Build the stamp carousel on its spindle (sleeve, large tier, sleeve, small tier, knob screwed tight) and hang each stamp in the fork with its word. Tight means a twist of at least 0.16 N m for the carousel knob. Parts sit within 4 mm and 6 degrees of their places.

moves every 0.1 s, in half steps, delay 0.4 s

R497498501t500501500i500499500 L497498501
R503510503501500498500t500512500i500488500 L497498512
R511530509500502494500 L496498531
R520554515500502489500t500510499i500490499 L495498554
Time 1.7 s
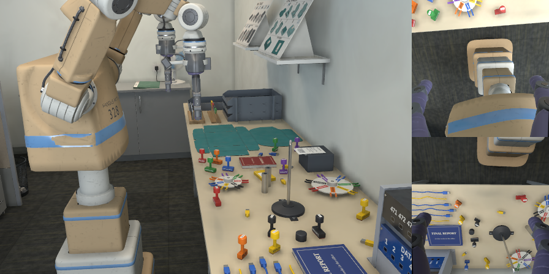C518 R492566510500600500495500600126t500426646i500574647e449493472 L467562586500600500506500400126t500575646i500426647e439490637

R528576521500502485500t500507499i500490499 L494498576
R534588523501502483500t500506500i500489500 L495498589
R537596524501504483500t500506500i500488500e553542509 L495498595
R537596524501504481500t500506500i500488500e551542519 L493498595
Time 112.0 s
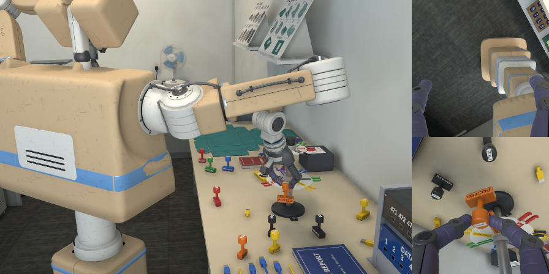C518 R555627518527591532425500566018t500482646i500517646e560541454 L404562569500600500586500450126t500575646i500426647e348494558

R507508525
R507506529
R507504531
R505506528
R504508521
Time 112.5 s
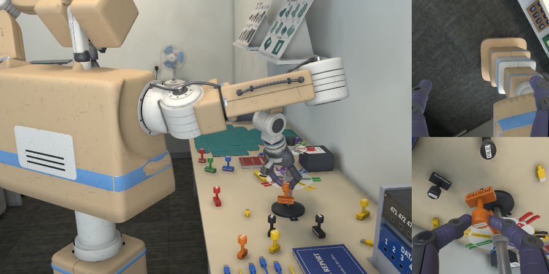C518 R556628520527591531425500566018t500482646i500517646e560542456 L404562569500600500586500450126t500575646i500426647e348494558

R502508512
R500506504t500507498i500491497
Rt500502499i500497499
Rt500499500i500501500
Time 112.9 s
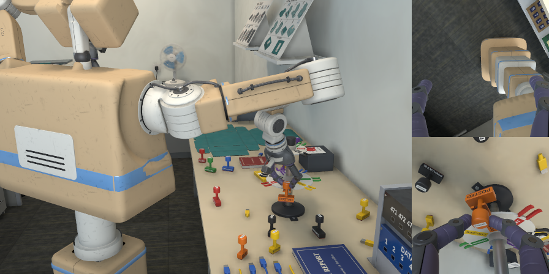C518 R558630526527591532425500566018t500482646i500517646e559542461 L404562569500600500586500450126t500575646i500426647e348494558

Rt500497500i500503500
Rt500495500i500505500
R498496499498502499500
hold
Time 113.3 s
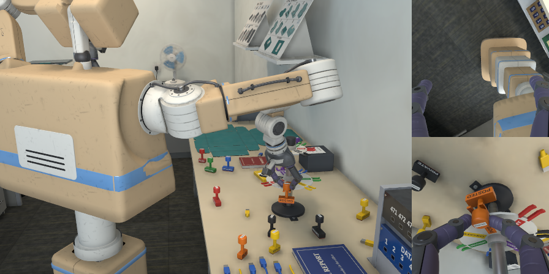C518 R559633529527591532425500566019t500482646i500517646e559543463 L404562569500600500586500450126t500575646i500426647e348494558

Ri500502500
R497494497t500499500
R495484491
R494472482t500497500i500503500
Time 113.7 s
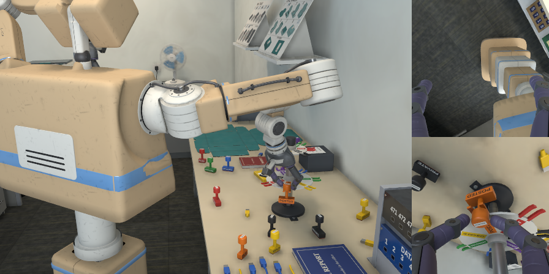C518 R559632529528591531425500566028t500477646i500522646e559543464 L404562569500600500586500450126t500575646i500426647e348494558

R499464461
R508460438
R521464418501500498500
R533474412501498498500
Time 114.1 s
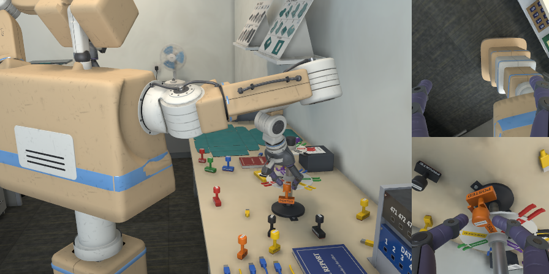C518 R558631528528591531425500567031t500476646i500523646e559543463 L404562569500600500586500450126t500575646i500426647e348494558

R547490429504498495500
R561504458508496492500
R574520494511492489500
R588530517516490487500
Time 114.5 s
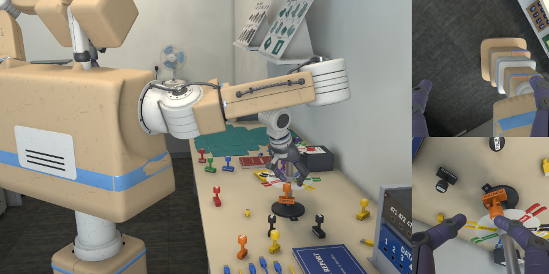C518 R561624517528591531425500566036t500473646i500526646e560542449 L404562569500600500586500450126t500575646i500426647e348494558

R595536531520492484500
R598538535520492483500
R597538537520490483500
R598538535520488483500
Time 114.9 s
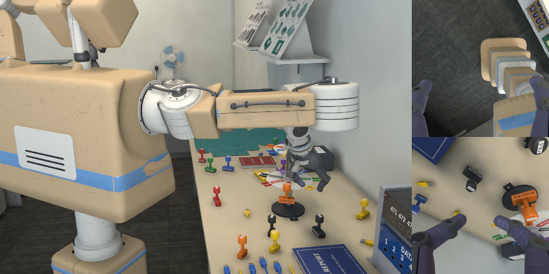C518 R573625508530588537423500563036t500473646i500526646e558550431 L404562569500600500586500450126t500575646i500426647e349494558

R596536536522488483500e508530542
R589534535522490483500
R571530528518494488500
R551520523515494491500
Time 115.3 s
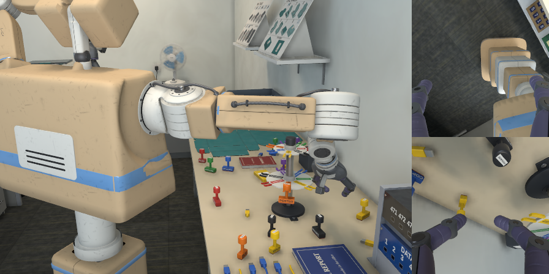C518 R593633515536579550419500558036t500473646i500526646e558554431 L404562569500600500586500450126t500575646i500426647e348494558

R524508515
hold
R497496503
hold
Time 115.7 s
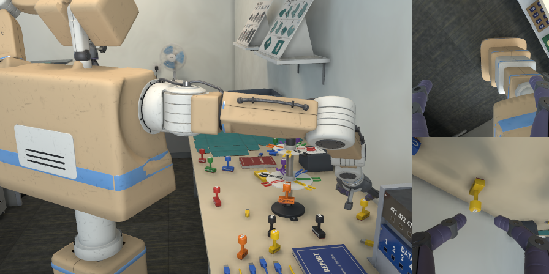C518 R613641523539567563415500553036t500473646i500526646e560560440 L404562569500600500586500450126t500575646i500426647e348493558

R497500503
R500506511500502500500
R503512519500504500500
R509520525
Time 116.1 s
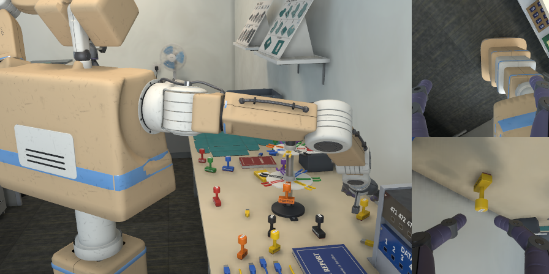C518 R616642524539564566414500551036t500473646i500526646e560562443 L404562569500600500586500450126t500575646i500426647e348493558

R514524530503502499500t500504500i500495500
R513522527
R509518519500502500500t500504500
R504508510t500504500i500495500
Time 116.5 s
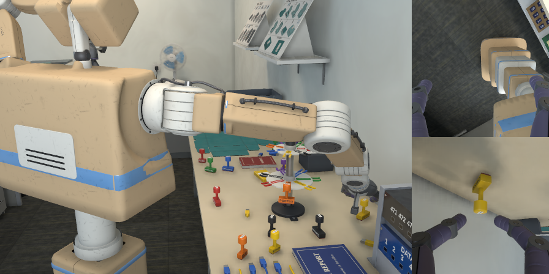C518 R617644527540564565415500552036t500473646i500526646e560564446 L404562569500600500586500450126t500575646i500426647e348493558

Rt500504500i500495500
Rt500504500
Rt500504500i500495500
Rt500501500i500498500
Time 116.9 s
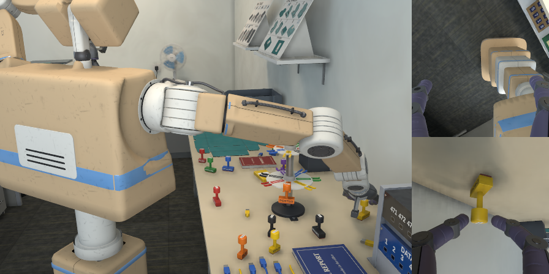C518 R620650532540564566415499553028t500477646i500522646e559569455 L404562569500600500586500450126t500575646i500426647e348493558

Rt500503499i500493498
Rt500507497i500488495
Rt500508497i500487495
R498494499t500509497i500487495
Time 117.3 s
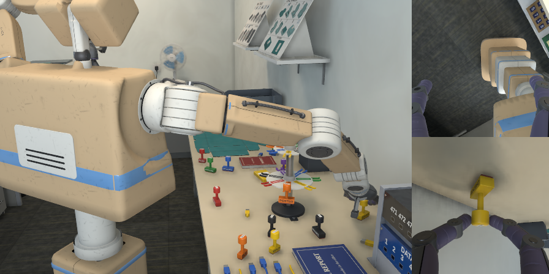C518 R620650533541564565415500553021t500481646i500518647e559570455 L404562569500600500586500450126t500575646i500426647e348493558

hold
hold
R498494499
hold
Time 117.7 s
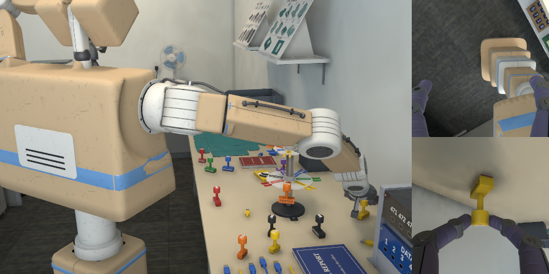C518 R620650533541564565415500553019t500481646i500517646e559570455 L404562569500600500586500450126t500575646i500426647e348493558

hold
R496482500
R494468500
R480454496
R461446490
R437446484500502500500
R417454480
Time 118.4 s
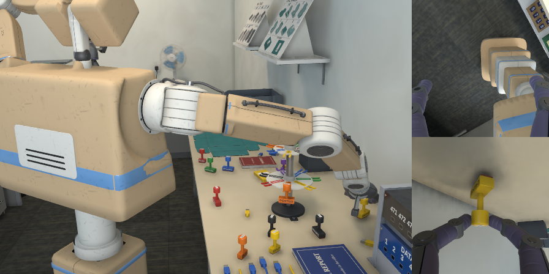C518 R620648533541564565415500553018t500482646i500517646e559569455 L404562569500600500586500450126t500575646i500426647e348493558

R405458478500502500500
R402460476500504500500
R403462477
R405464478500502500500
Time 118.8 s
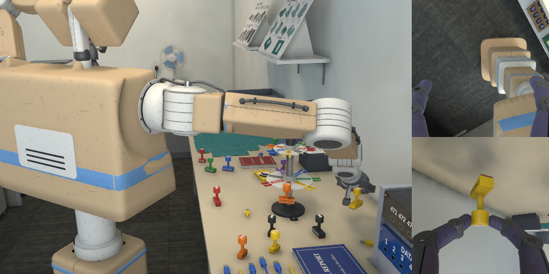C518 R611638530542564565416500554018t500482646i500517646e560562445 L404562569500600500586500450126t500575646i500426647e348493558

R423470483500502500500
R442478489
R468488493
R488494497
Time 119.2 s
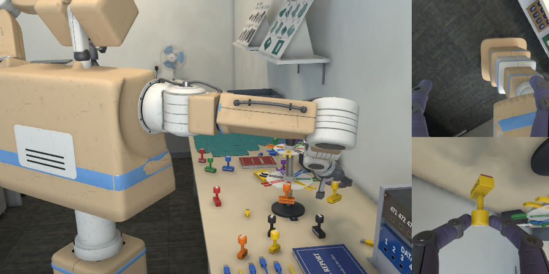C518 R594632526543564564417500556018t500482646i500517646e558558432 L404562569500600500586500450126t500575646i500426647e348493558

hold
hold
hold
hold
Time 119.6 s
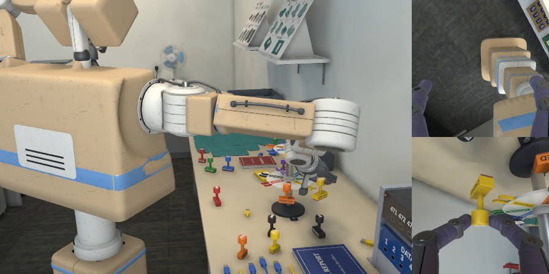C518 R582627523544564563418500557018t500482646i500517646e557557426 L404562569500600500586500450126t500575646i500426647e348493558

R496498498
hold
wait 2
R493504506
R488510514
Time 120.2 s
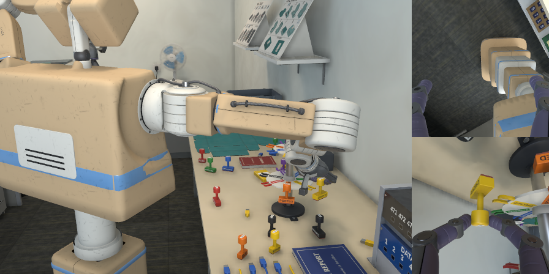C518 R582627523544564563418500557018t500482646i500517646e557557426 L404562569500600500586500450126t500575646i500426647e348493558

R482512523
R477508529503498499500e512500538
R476508531
R478508527
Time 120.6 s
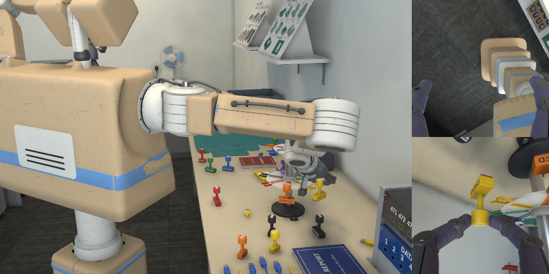C518 R581628524544564563418500557018t500482646i500517646e557557427 L404562569500600500586500450126t500575646i500426647e348493558

R484510517
R492508510t500507498i500491497
R495504502t500502499i500497499
Rt500499500i500501500
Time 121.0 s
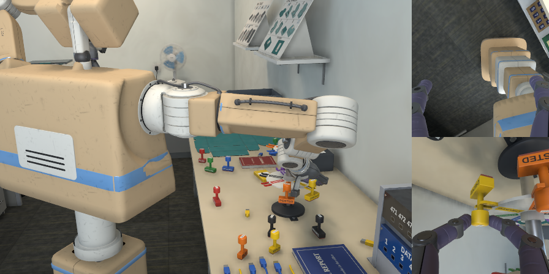C518 R577631530544563564417500556018t500482646i500517646e559558434 L404562569500600500586500450126t500575646i500426647e348494558

Rt500497500i500503500
R498494499t500495500i500505500
Rt500495500i500506500
Rt500497500i500504500
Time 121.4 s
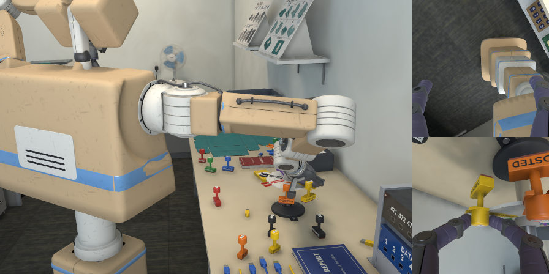C518 R576633532544563564417500556019t500481646i500517646e560559438 L404562569500600500586500450126t500575646i500426647e348493558

R496496498
R492490492
R486484486
R481474477
